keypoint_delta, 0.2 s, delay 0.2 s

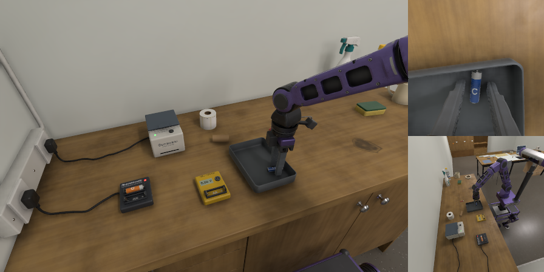R 205 510 501, 0 100 -1, 10 -1 -100, 32. Camera 532, -3 60 80, 100 5 0

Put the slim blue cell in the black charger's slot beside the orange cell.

R500500500503499469497499532
